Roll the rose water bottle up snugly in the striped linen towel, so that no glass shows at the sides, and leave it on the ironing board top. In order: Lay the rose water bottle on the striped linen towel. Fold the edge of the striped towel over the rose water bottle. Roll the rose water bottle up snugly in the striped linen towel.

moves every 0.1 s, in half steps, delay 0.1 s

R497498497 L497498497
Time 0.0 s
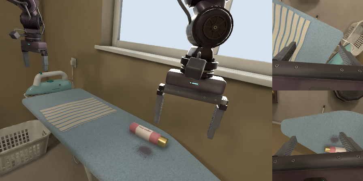C519 R535546325500600500406500533110e514449259 L382549434500600500406500534110e325454393

B501503497
B505511490
L496500501 B510523481
B516534472
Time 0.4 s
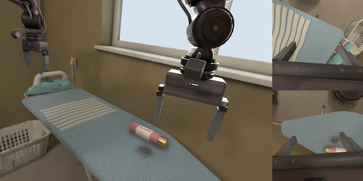C519 R533546323499600500407499536110e509449259 L384548437499600500407499537110e324454399

B520543464
B523549458
B526554454
B527556451
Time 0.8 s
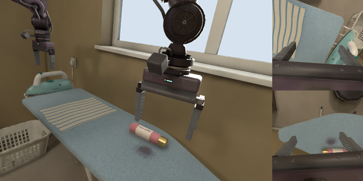C519 R521545323500600500411500546110e494450260 L384550452500600500411500546110e322454416

B527556451
B526554453
B524550457
B521544462
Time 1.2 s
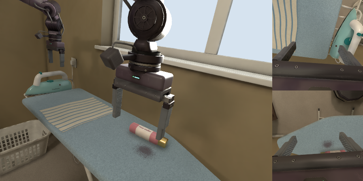C519 R504546323500600500420500560110e465449266 L391549473500600500420500560110e325454451

B517536469
B512526477
B507515486
L502496490
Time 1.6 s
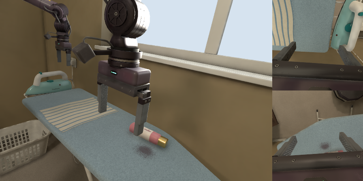C519 R497545325500600499425500566110e453449270 L395550482500600500425500566110e327454465

hold
hold
hold
hold
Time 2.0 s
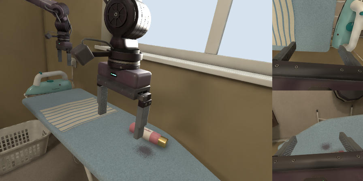C519 R498546322499600500425500566110e453449270 L396549480500600500425499566110e328454465

hold
hold
hold
hold
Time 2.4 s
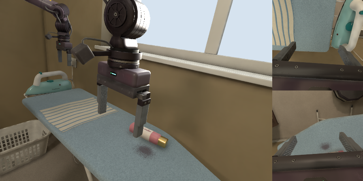C519 R497546324500600500425500566110e453449270 L396549482500600500425500566110e327454465

hold
R496510507502494498500 L496504491500506500500
R497524522505488497495 L493510484500512500496
R502546537510478494500 L492520472500522500500
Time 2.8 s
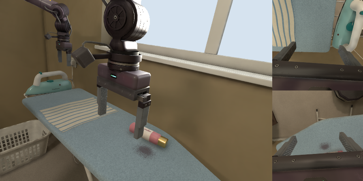C519 R498548325500600501423500563110e454450270 L396550480499600500427500568110e327454465

R507566553514466493490 L491526457500534500493
R513580562512456494500 L491532449500540500500
R521584564510450494494 L490534442500542500496
R527580563505448497500e524672538 L491536441500544500500e508506500
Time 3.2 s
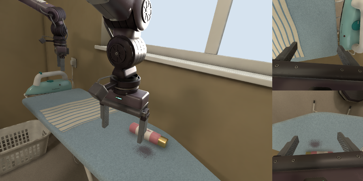C519 R501566339502599511406499534094e461472273 L394557469499600500451499587099e327456466

R530570568500444498493e524658569 L489538438498548498496e513504499
R530554576496436499500e529618599 L487538438498548500500
R532540577494434499494e534570612 L487540438500548500496
R538520578494434499500e539526619 L487540438500550500500
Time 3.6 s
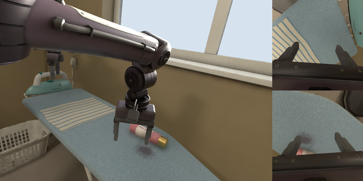C519 R509579354497600509401498489081e467498291 L392566455499600500486500599091e330457465

R540502577492434498495e538496623 L488540436498550500496
R540488579493436496500e531478626 L488540434498550500500e525528499
R540480579495436495500e523466626 L488540434500550498497e521544505
R536478576497436493500e510464621 L488540434500550498500e522544501
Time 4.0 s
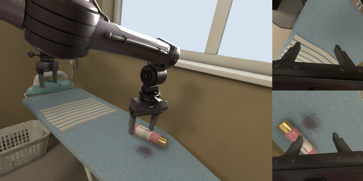C519 R519579372495600502418497442076e474494318 L390576441500600500525500597084e335463465

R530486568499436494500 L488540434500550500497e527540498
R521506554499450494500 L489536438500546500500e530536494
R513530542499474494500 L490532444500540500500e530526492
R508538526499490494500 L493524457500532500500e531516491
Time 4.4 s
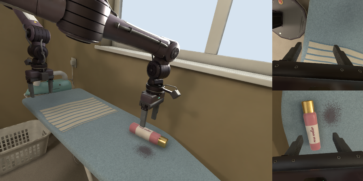C519 R525581385498600500444499417076e472491339 L388584427500600500557500582081e341471464

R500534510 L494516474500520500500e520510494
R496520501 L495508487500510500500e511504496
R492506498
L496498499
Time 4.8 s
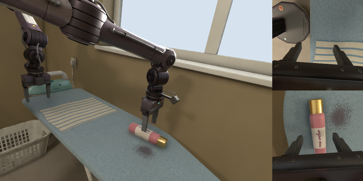C519 R526586387500600500445500416076e468493347 L388587423499600500565500576081e344472463

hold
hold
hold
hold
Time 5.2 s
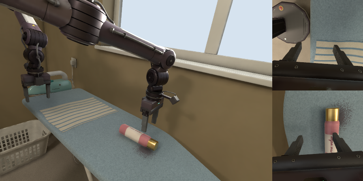C519 R526586387500600500445500416076e468493347 L388586423499600500565500576081e344472463

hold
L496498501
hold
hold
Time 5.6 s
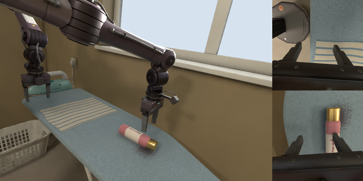C519 R526586387500600500445500416076e468493347 L388586424499600500565500576081e344472463

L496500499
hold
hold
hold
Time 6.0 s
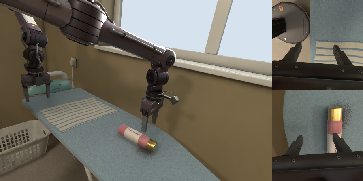C519 R526586387500600500445500416076e468493347 L387586424499600500565500576081e344472463

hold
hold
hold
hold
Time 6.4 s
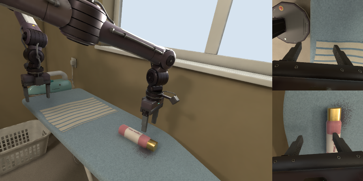C519 R526586387500600500445500416076e468493347 L387586424499600500565500576081e344472463

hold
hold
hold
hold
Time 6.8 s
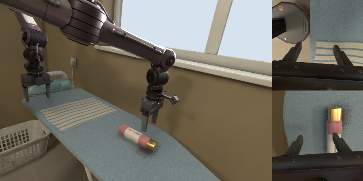C519 R526586387500600500445500416076e468493347 L387586424499600500565500576081e344472463

hold
hold
R482500490
R471500483500502500500
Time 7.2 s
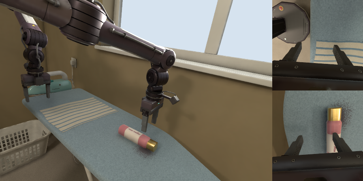C519 R525586387500600500445500416076e470494343 L387586424499600500565500576081e344472463

R459500470500504500500 L497498497
R451500464500504500500
R456500470
R467500482502502500500
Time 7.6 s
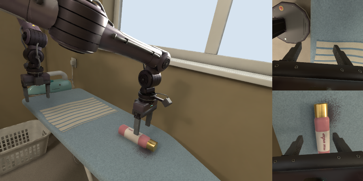C519 R517587380500600500443500418076e473496325 L387586423499600500565500576081e344472463

R481500494
R492498498500500500500
hold
R496498499
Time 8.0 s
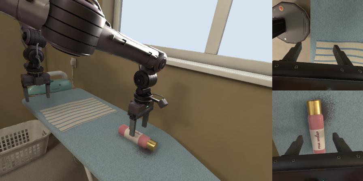C519 R515587379500600500442500418076e473496322 L387586424499600500565500576081e344472463

hold
hold
R494496499
R492494500
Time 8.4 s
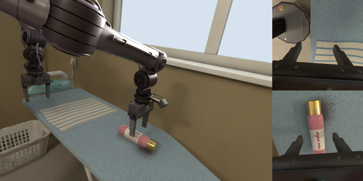C519 R514587379500600500442500418076e473496322 L387586423499600500565500576081e344472463

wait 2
R497498497
hold
R496500499
R496508499
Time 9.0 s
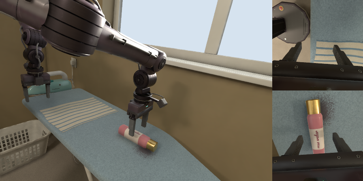C519 R514587379500600500442500418076e473496322 L387586423499600500565500576081e344472463

R496520499500498500460
R496538499500498500460
R498550502500498500460
R498542500
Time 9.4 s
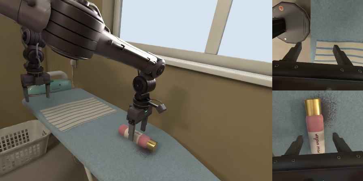C519 R514595379500600500443500418076e472500325 L387586423499600500565500576081e344472463

R496526499
R497510497500500498460
R495502497500500498472
R495498497
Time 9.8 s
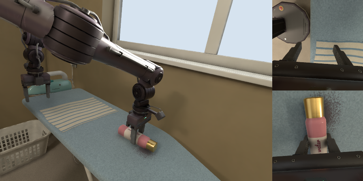C519 R514599379500600500443500418042e471501326 L387586424499600500565500576081e344472463

hold
R496486499
R492472500
R479452510
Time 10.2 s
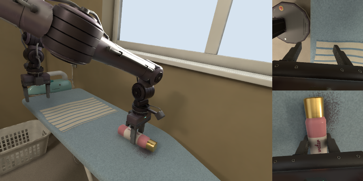C519 R514598379500600500443500417041e471501325 L387586423499600500565500576081e344472463

R462440516
R436452531500502500500
R413472542500504500500e502496509
R398488551500504500500e502492519
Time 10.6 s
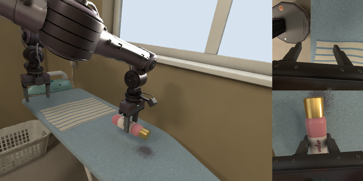C519 R501588385501600500442500418041e472498321 L387586423499600500565500576081e344472463

R394494554500504502500e501490531
R390496553500504502500e501488543
R390496553500504500500e499484549
R390496553502504500500e495488558
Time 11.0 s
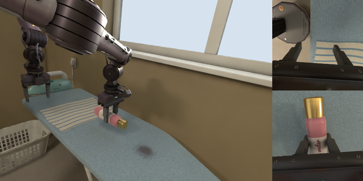C519 R478588398501600500440500420041e473495328 L387586424499600500565500576081e344472463

R390496551502504500500e490492563
R392494552500504500500e486490573
R392494554500504500500e479496577
R392496554500504502500e471496582
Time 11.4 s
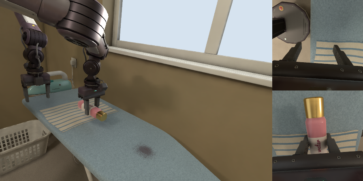C519 R454587410501600500437500422041e470494343 L387586423499600500565500576081e344472463

R394498550500504502500e466498578
R404504546500504500500
R418516537500504500500
R443530526502502500500
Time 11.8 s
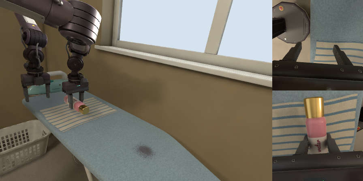C519 R435589420500600499435500424041e464494355 L387586424500600500565500576081e344472463

R466540513
R485538505
R496530501500500500517
R498516498
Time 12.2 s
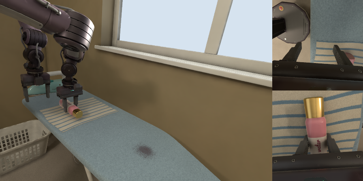C519 R428598423500600500435500424041e457500362 L387586424500600500565500576081e344472463

R498504498
hold
hold
hold
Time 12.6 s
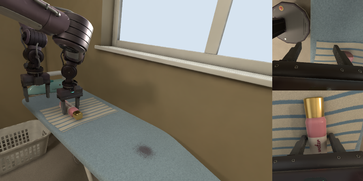C519 R428599423500600500435500424058e457501362 L387586424500600500565500576081e344472463

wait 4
R501500496
hold
hold
hold
R504484493 L502500498500500498460
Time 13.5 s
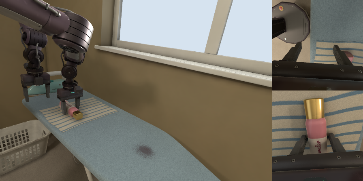C519 R429599423500600500435500424058e457501361 L387586424500600500565500576081e344472463

R509468488 L506504499500500498460
R518448482e526466483 L512508501500500500460
R525436471500500500493e533448481 L516512500
R521450451e537456463 L522518501e513526497
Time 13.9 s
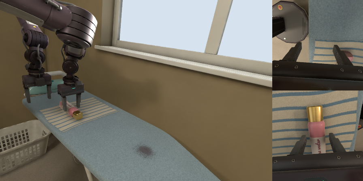C519 R432589419500600500435500424058e463494357 L390588424500600500565500576073e346473463

R512476429500500500482e534480448 L524524501500500500462e509538498
R506496407 L518526502e507532495
R503506396500500500493 L514524501e510524494
R499520412 L508524500e512520492
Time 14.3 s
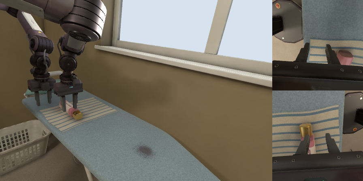C519 R434587400500600500435500424035e471491342 L394594425500600500565500576037e347480461

R499534438 L504524499
R499546467 L502524500
R499550487 L502522502
R497544495 L500516502
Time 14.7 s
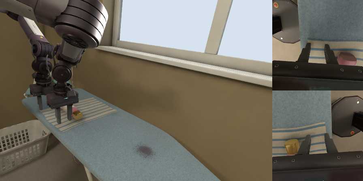C519 R435596391500600500435500424035e471495336 L396599425500600500565500576035e349484460

R496532499 L498510502
R498516500
hold
hold
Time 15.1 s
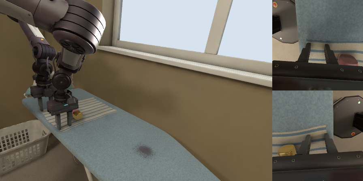C519 R434600391500600500435500424035e471497336 L396600425500600500565500576035e349484460

R500502500500500500490 L498502500500500500490
R502504500500500500490 L498504500500500500490
R502502502500500500490 L500504502500500500490
R503502503 L502504502500500500490
R503504505500500498490 L501504504500500500490
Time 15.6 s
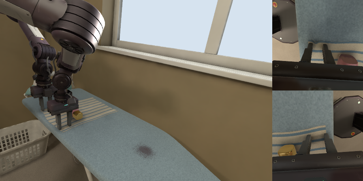C519 R435601391500600500435500424026e470497336 L396600425500600500565500576025e349484460

R503502503500500498490 L503504505500500500490
R503502505500500500490 L503502505500500500490
R503502505500500500490 L503502505
R505502505 L501502504500500500490
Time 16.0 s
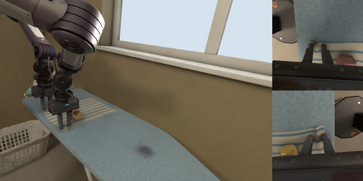C519 R435601392500600500435499424025e470497337 L397600426500600499565500576015e349484460

L501502504502500500492
R503500503 L500500502502500500495
R502500502500500500492 L500500502
R502500502500502500493 L500500502
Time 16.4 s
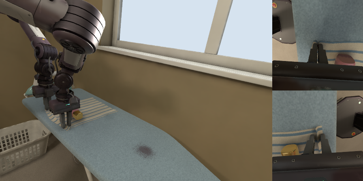C519 R436601393500600500435500424005e470497337 L397600426500600500566500576002e350484460

R500500500500502498495
R500500500500500498500
hold
hold
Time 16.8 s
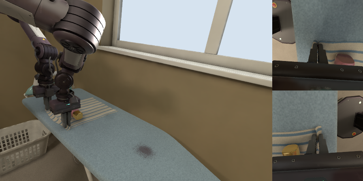C519 R436601393500600500434500424006e470497337 L397600427500600500565500576002e350484460

hold
hold
hold
R500488500 L500488502
R502472502 L501472504
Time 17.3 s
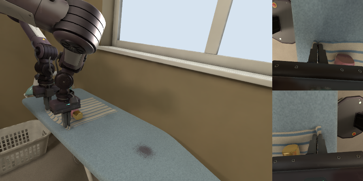C519 R436600393500600500434500424002e470497337 L397600427500600500565500576002e350484460

R508452510 L506454510
R515440518e508466508 L515442518e494460507
R526448530 L526448532e502460502
R536462543 L535464545500500500500
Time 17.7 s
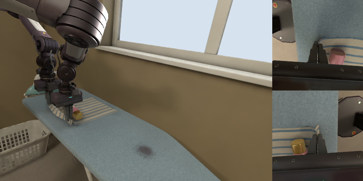C519 R438591395500600500434500424002e472492337 L399591429500600500565500576002e348478461

R542480550 L542482550
R544494551 L544494551
R544500551 L542500550
R542500550 L540500550
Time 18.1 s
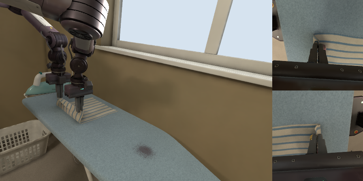C519 R449587408500600499434500424002e470489345 L410587441500600500565500576002e352475460

R540504548 L540506550
R537512543 L537514545
R526528530 L524528530e529522480
R513540515 L513538517e525526481
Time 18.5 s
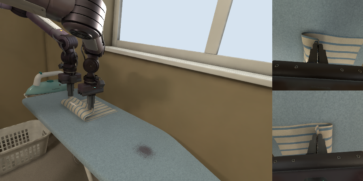C519 R458589418500600500434500425002e467491352 L419589452500600500565500576002e357478456

R503538505 L503538505e518524484
R498528498500500500516 L496528499500500500516
R500514498 L496516501
R502506500 L498508502
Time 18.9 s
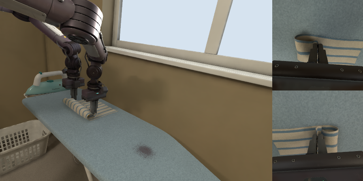C519 R459596420499600500435499424002e465493354 L421596453500600499565500576002e360482454

R505502503 L499506504
R507498506 L505502507
R503496505 L503498505
hold
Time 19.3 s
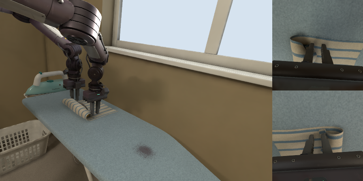C519 R461597421500600499434499425018e464494355 L421597455500600499565501576018e361483453

hold
hold
hold
hold
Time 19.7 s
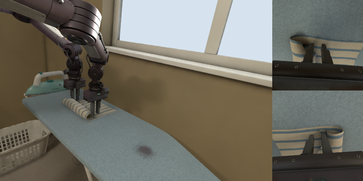C519 R460597421500600500434500424018e464494355 L421597455500600500565500576018e361483453

hold
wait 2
R498486500 L498484498
R498470500500500498503 L498464500
R498448500502500498500 L495438503
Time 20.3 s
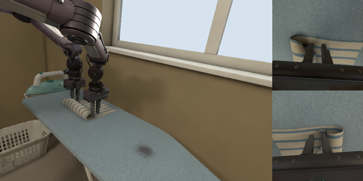C519 R460595421500600500435500424018e465492355 L422595455500600500565500576018e360480454

R500434498505500495540 L488416508500500498540
R502434500521500480540e527466463 L466406523500500500540
R499440506538500466540e532472441 L444406539500500500540
R484452517548500461540e522490448 L435414543500500500540
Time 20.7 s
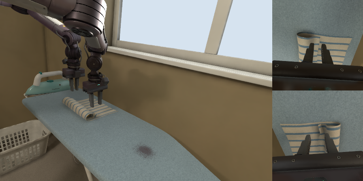C519 R461582422511599511436516425050e471485345 L417577459500600500565500576018e349467461

R471464528548500460540e510502474 L440428540500500500540
R460476540548500460539e497512503 L456450531500500502540
R452482551548500460500e488520528 L473472521500500502540
R447484552548500458500e476516554 L488488510500500500540
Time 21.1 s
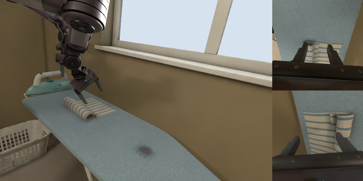C519 R454575429539580545448560439107e471487344 L406563467500600500565500576064e338460464

R446484547548500458500e463498582 L496496499500500500539
R450488538546500461500e446484605
R457494529538500468500 L498498498
R468510513523500481500
